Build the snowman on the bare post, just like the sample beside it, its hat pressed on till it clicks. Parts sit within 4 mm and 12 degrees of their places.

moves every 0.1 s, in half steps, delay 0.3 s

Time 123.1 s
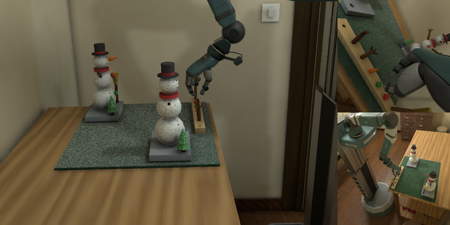C521 R519612598495597525403500478008t516529623i516561624m506544573e518478597

hold
hold
hold
hold
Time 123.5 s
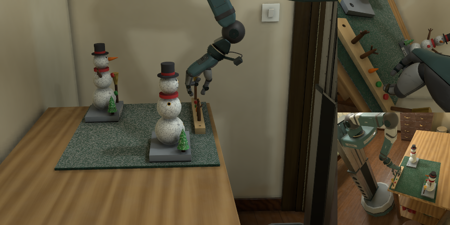C521 R519612598495597525403500477015t515526624i515567625m506544574e518478598

R499530506500502502500
R498556512500504502500
R497558514500504500500
R498540510500504500500
R499522506
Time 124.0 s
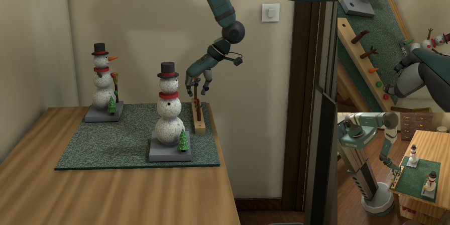C521 R519614598494597525402500478015t515526624i515568626m506544574e518480598

R500508502
hold
hold
Rt500505500i500494500
